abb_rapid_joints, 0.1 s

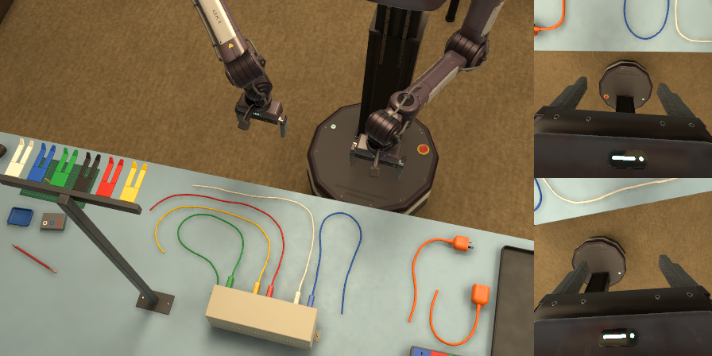R joints 67 59 -93 105 -71 -17 133, 404 -265 222, 0 0 -100, 0 -100 0, 110. L joints 4 -2 -24 98 0 -103 24, 439 63 222, 0 0 -100, 0 -100 0, 110. Torso joints 928. Base. Camera 1193 134 1659, -40 -21 -89, -33 94 -7
T_ROB_R: MoveAbsJ [66.5,58.7,-92.6,104.7,-70.6,-17.2,133.3], vmax, fine, tool0;
T_ROB_R: g_MoveTo 110.0;
T_ROB_L: MoveAbsJ [4.4,-1.9,-23.6,98.0,0.0,-102.7,23.7], vmax, fine, tool0;
T_ROB_L: g_MoveTo 110.0;
Set_torso [928.3];
Set_base [0.0,0.0,0.0];

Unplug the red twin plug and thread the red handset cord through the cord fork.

T_ROB_R: MoveAbsJ [66.5,58.7,-92.6,104.8,-70.6,-17.3,133.4], vmax, fine, tool0;
T_ROB_L: MoveAbsJ [4.3,-1.9,-23.6,98.1,0.0,-102.7,23.6], vmax, fine, tool0;
Set_base [44.2,2.7,2.1];
